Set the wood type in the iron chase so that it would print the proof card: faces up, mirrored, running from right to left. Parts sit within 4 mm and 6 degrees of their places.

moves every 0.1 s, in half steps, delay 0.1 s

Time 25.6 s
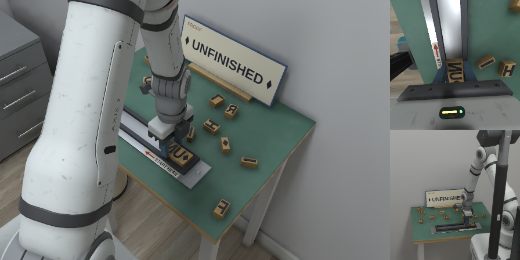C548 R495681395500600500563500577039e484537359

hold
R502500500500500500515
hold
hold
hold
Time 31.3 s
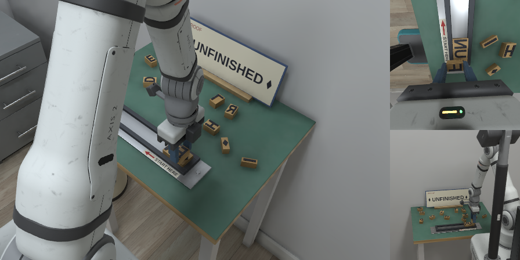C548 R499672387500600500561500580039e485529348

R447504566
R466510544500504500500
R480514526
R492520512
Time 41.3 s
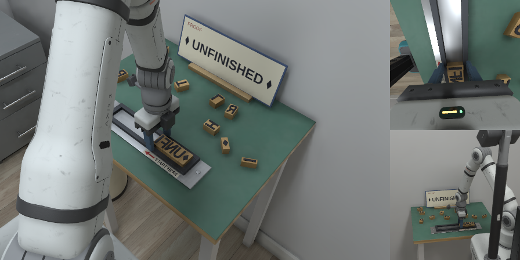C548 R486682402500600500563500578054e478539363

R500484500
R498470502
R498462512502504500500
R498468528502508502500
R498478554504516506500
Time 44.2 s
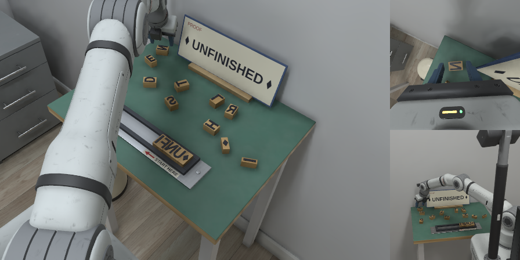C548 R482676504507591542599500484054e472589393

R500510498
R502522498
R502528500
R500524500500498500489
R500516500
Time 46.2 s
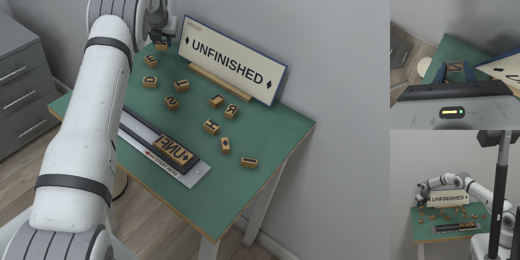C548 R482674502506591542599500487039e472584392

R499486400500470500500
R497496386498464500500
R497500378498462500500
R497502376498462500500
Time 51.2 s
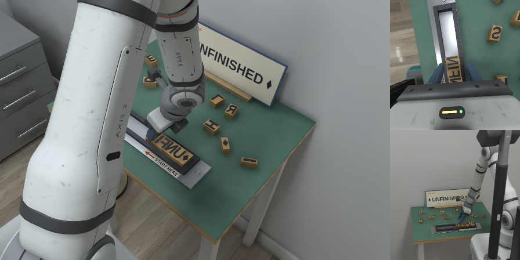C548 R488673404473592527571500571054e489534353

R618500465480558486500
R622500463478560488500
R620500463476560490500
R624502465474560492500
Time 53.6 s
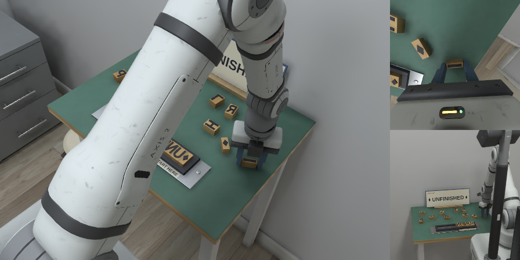C548 R544683387500600500598500483043e513544351

R498500500500500500487
hold
hold
hold
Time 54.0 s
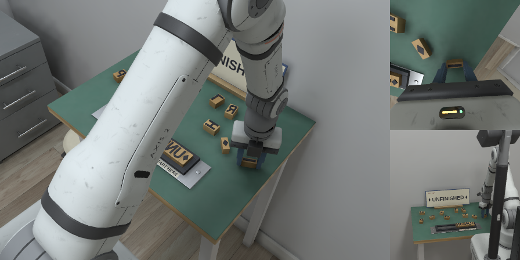C548 R544683387500600500598500483039e513544351

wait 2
R500482500
R500466500
R492454502500508500500
R478456506500518500500
R458464516500536500500
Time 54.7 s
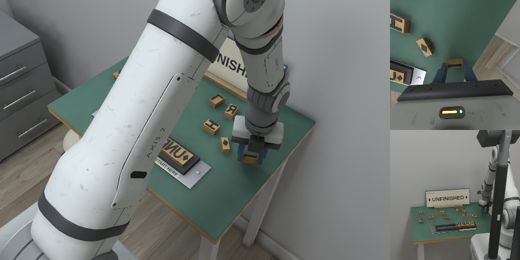C548 R543677387500600500598500481039e510541349

R438478521500554500500
R420490527500570500500
R408496531500582502500
R402500531500586502500
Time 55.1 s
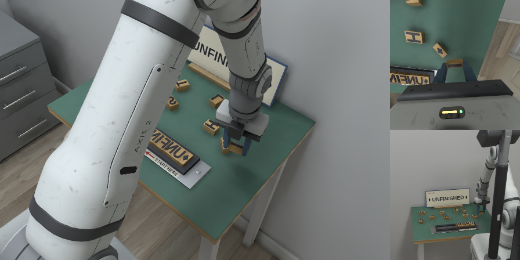C548 R532672391501600500586499449039e502536349

R402500533502588502500
R402500533502588500500
R400500533500590502500
R400500531500590502500
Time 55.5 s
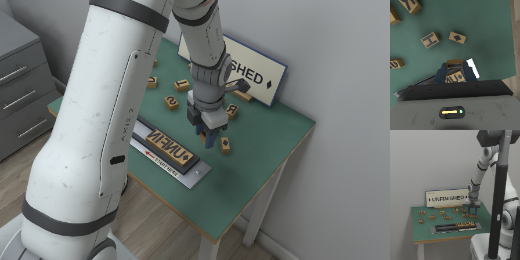C548 R513672398501600500541500409039e491535353

R402500533500590502500
R402498533502588500500
R404500533502586500500
R416500527502576502500
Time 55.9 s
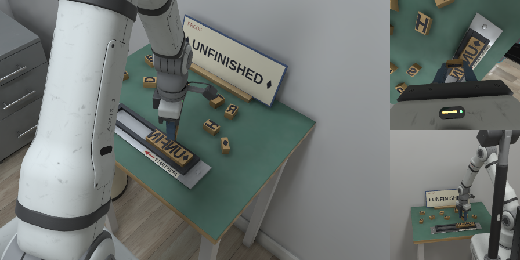C548 R493672405500600500481500402039e480535357

R432504521500562502500
R456508514500542502500
R472514510500526500500
R488520506
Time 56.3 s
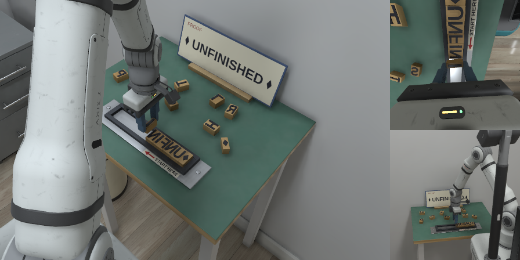C548 R478673409500600500441500419039e472536360

R496522502500504500500
R500518500
hold
hold
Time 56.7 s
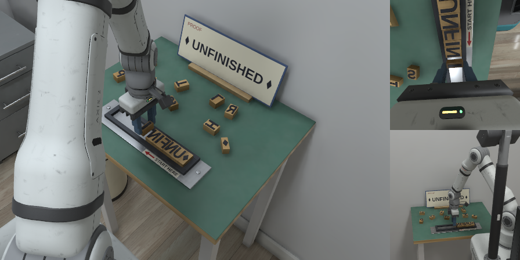C548 R477677410500600500436500423039e472538363

R500500500
hold
hold
R500500498
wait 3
R504502498
R506506496
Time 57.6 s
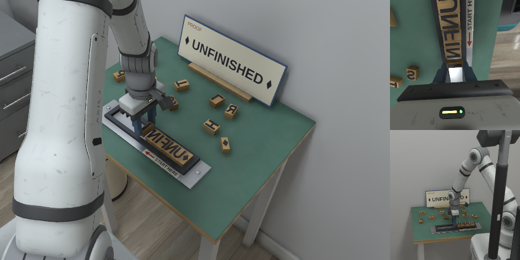C548 R477677410500600500437500423039e472539363

R504512496
R502514498
R500516500
R502516498
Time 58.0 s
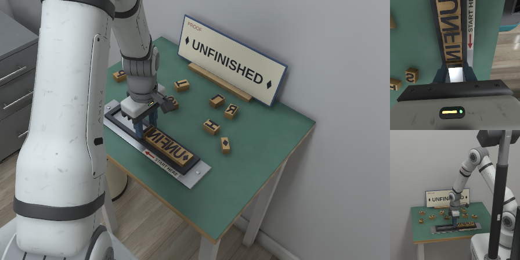C548 R478680409500600500437500423039e472540364

R502510498
R502504498
hold
hold
R502500498500500500515
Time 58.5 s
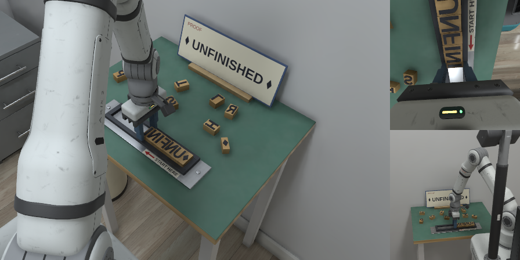C548 R478682409500600500436500423039e473541365

hold
hold
R500500500
hold
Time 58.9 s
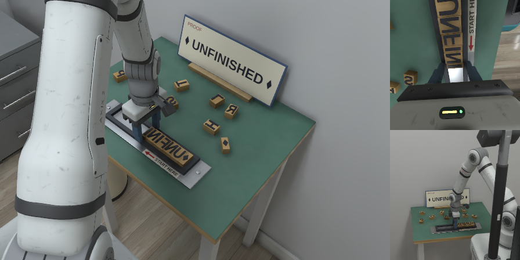C548 R478682409500600500436500423054e473541365

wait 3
R500486500
R500472502
R502464506500494500500
R506466514500484500500
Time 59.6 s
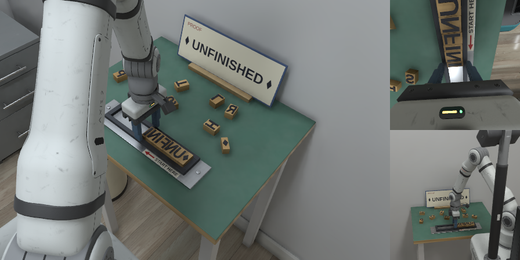C548 R478679409500600500437500423054e473539364

R514474526500470500500
R520482538500456500500
R524492552500442500500
R528498560500432500500
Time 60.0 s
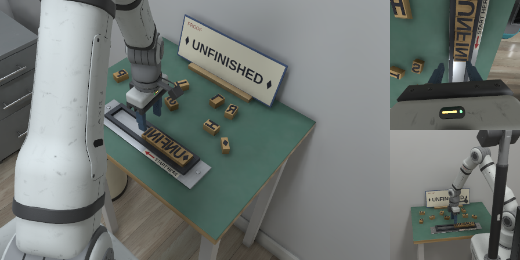C548 R481674414500600500452500412054e474538362

R529500562500428500500
R531500562500428500500
R529500564500428500500
R529500562500430500500
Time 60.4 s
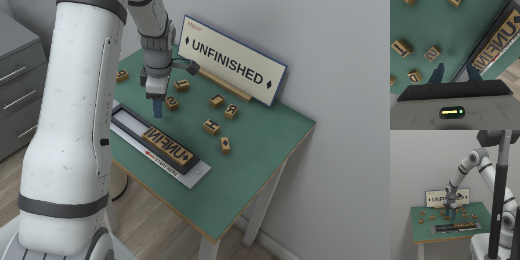C548 R486673426500600500499500400054e477544367

R526502554502438500500
R522504542502450498500
R514510528500466498500
R508514518500480500500
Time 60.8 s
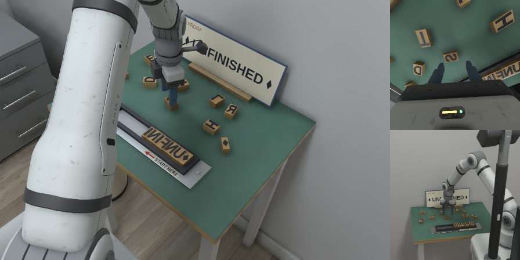C548 R492674437500600500541500409054e479550373

R502516508500490500500
R500510504
hold
hold
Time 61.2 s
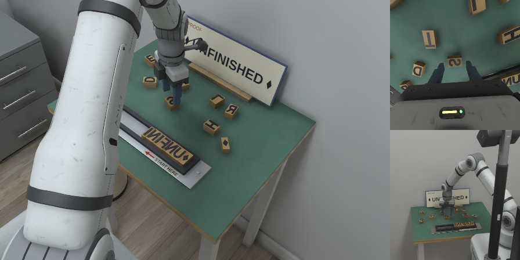C548 R493677440500600499550499413054e480553375

hold
R500500498
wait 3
R500510500
R500520500
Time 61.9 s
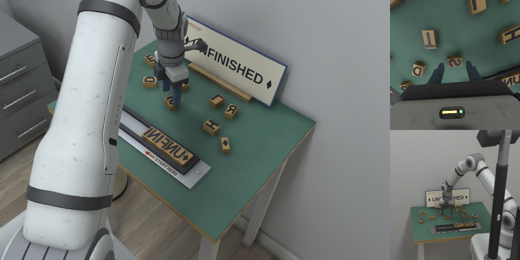C548 R493677440500600500550500413054e480553375

R500528498
R500524500500500500489
R500518498
R500510500
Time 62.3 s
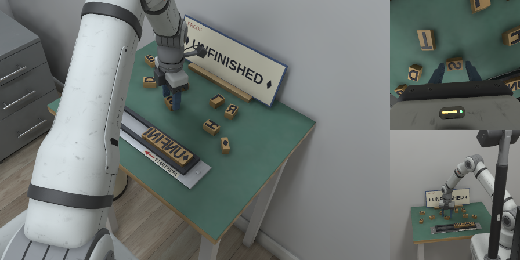C548 R493682440500600500550499413048e480556377

R500504500
hold
R500498500500500500487
hold
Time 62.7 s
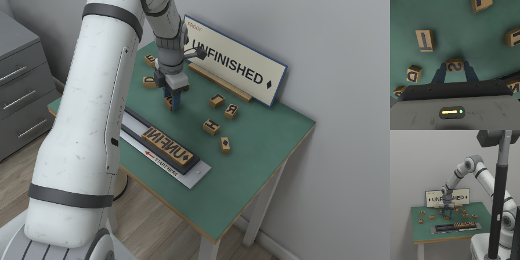C548 R493683440500600500550500413040e480557377

hold
R500500500
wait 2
R500482500
R500466498502498500500
R496454496502492500500
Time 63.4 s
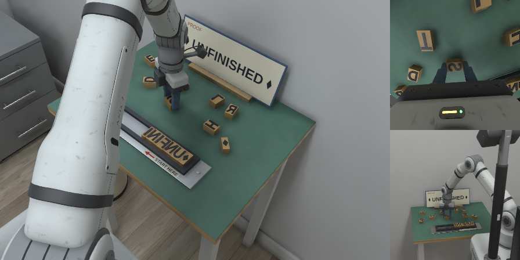C548 R493681440500600500550500413039e480556377

R494456490500482500500
R488464484498466500500
R484478476498450500500
R476490466500436500500
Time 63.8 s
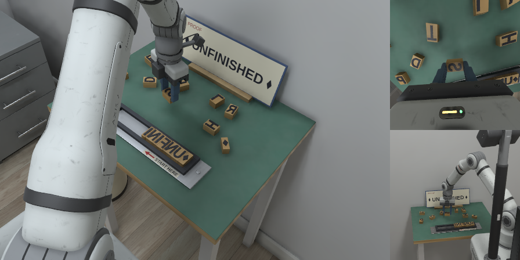C548 R491673437500600500564500423039e479550373

R474496464500426500500
R472498460500420500500
R474500460498418500500
R472500460498418500500
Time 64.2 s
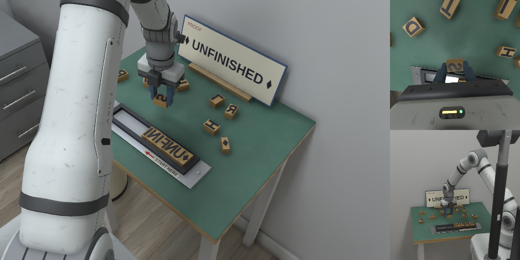C548 R486672430500600500594500465039e477545369

R472500460500420500500
R472500460500420500500
R472500460500420500500
R472500462500418500500
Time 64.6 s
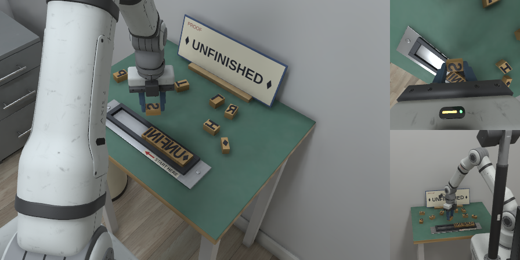C548 R481672422500600500598500521039e474541365

R474500462500420500500
R478500466500430500500
R482502472498444500500
R486508482500462500500
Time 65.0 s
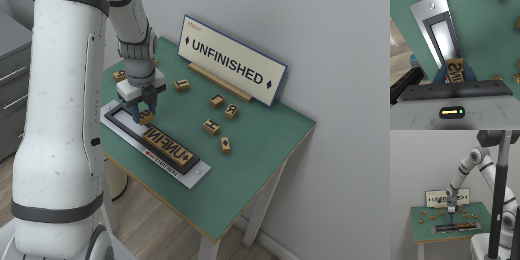C548 R476673414500600500574500567039e471538362

R492514490500478500500
R496520494500490500500
R500522498
R500518500
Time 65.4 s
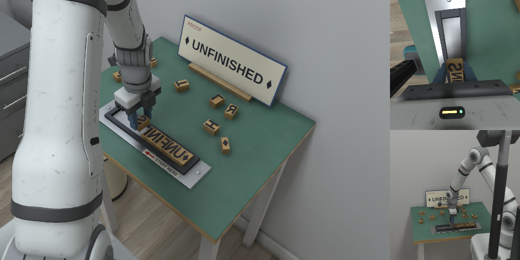C548 R474676412500600500564500577039e470538363

R500510500
hold
R500500500
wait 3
R504502498500498500500
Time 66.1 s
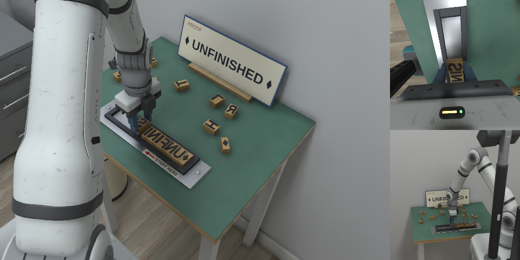C548 R474678412500600500564500577039e470540364

R506506496
R506510496
R502512498
R500514498
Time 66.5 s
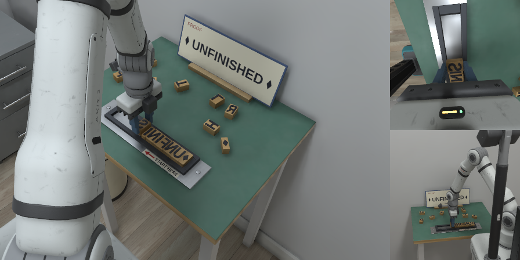C548 R475679412500600500563500577039e471540365

R502514498
R502510498
R502506498
hold
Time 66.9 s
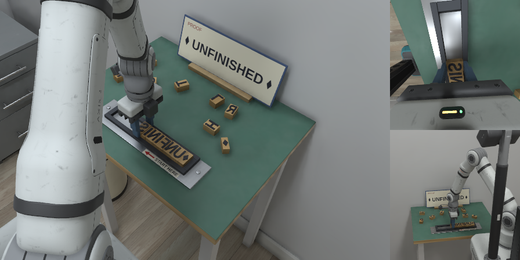C548 R475681412500600500563500577039e471542366

hold
R502500498500500500515
hold
hold
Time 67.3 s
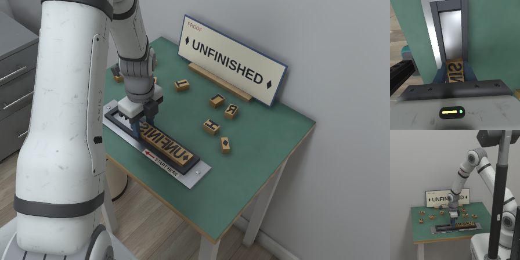C548 R476682411500600500563500577043e471542366

hold
hold
hold
R498486500
R500470500
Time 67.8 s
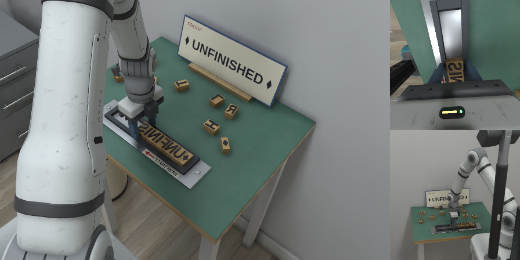C548 R476682411500600500563500577054e471542366

R508462502500506500500
R518466502500516500500
R534476506500534500500
R548484506500548500500
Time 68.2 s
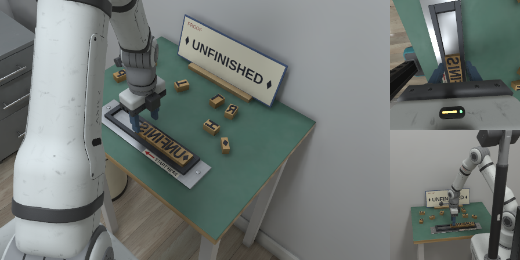C548 R478675412500600500569500573054e472538362

R564492509500562500500
R574498509500572500500
R578500509500578500500
R580500511500578500500
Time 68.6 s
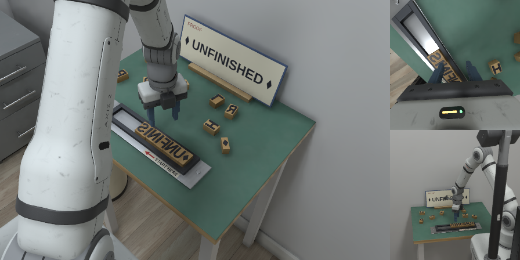C548 R491673413500600500594500535054e478538361

R578500511500578500500
R578500511500578500500
R578498511500578500500
R576500509500576500500
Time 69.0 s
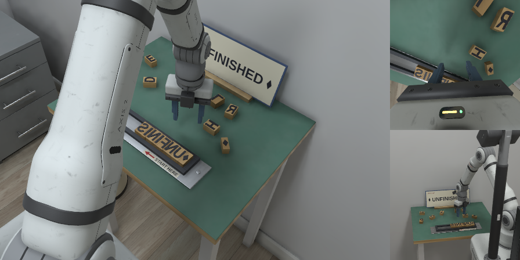C548 R507673416500600500598500481054e487541362

R566502509500566500500
R554504508500554498500
R536510504500536498500
R522516502500522500500
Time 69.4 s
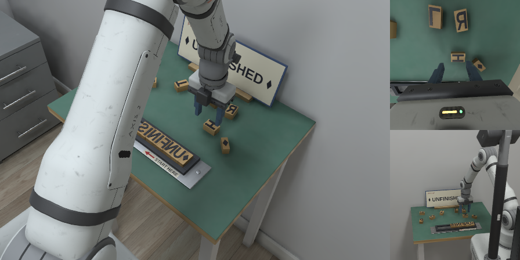C548 R519674417500600500581500441054e494544363

R510514502500510500500
R504510500
hold
hold
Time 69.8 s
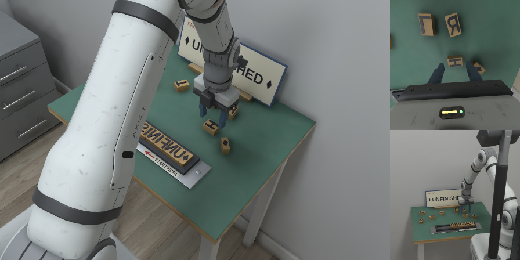C548 R521677418500600500577500436054e496546364

R500500500
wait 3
R500510500
R498520500500498500500
R498528500
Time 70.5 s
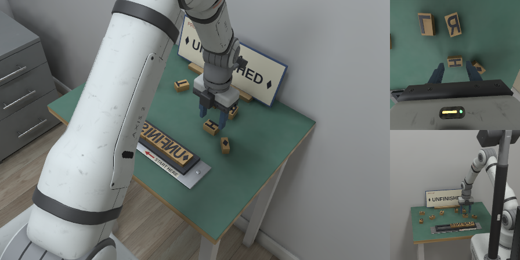C548 R521677418500600500577500436054e496547364

R500526500500498500489
R500518500
R500510500
hold
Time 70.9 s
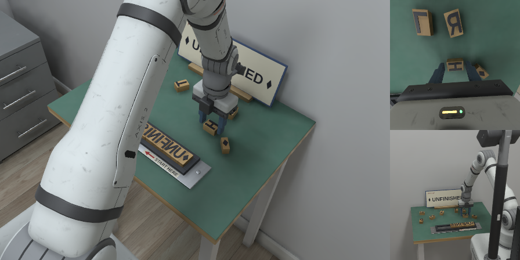C548 R521682418500600500578500437047e497550367

hold
R500500500500500500487
hold
hold
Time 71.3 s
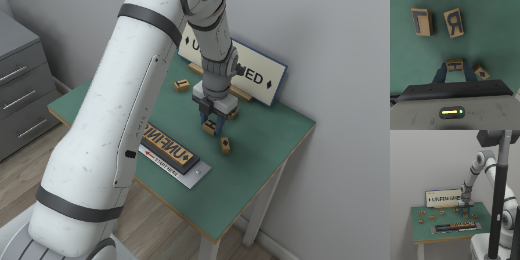C548 R521683418500600500578500437039e497550367

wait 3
R500482500
R500466500500502500500
R492454498500508500500
R480454498500518500500
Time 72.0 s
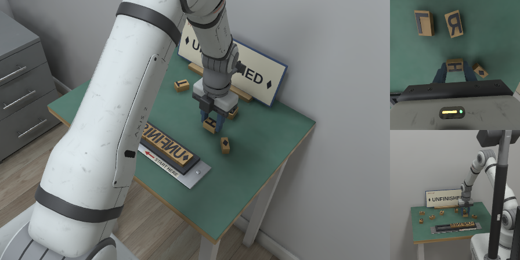C548 R521680418500600500577500437039e497548366

R462464500500532500500
R444478500500546500500
R428490499500562500500
R416496497500572502500
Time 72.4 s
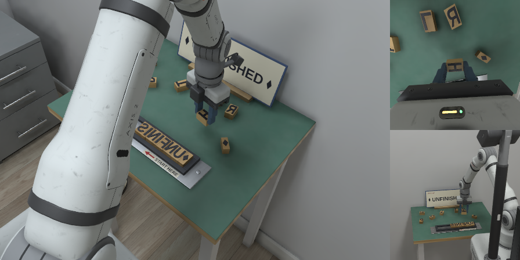C548 R514673418500600500563500422039e492543362

R412498497500576502500
R410500497500578500500
R410500497500578500500
R410500497502578500500
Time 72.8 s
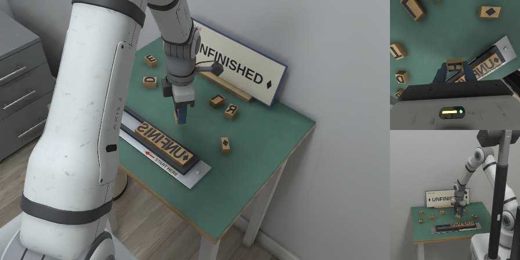C548 R497672417500600500516500401039e482540363

R410500497502578502500
R412500497500578502500
R424502499500568502500
R440502500500554500500
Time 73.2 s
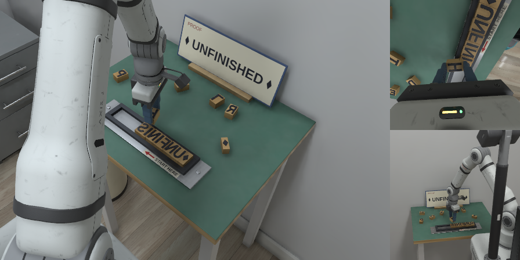C548 R479672417500600500463500407039e473538363

R460508498500536500500
R474514498500522502500
R488520500500512502500
R496522500
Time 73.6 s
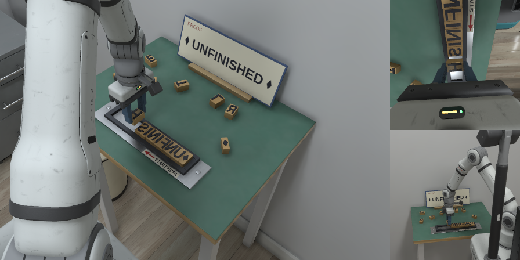C548 R470674416500600500438500422039e467539364

R500518500
hold
R500502500
R500500500
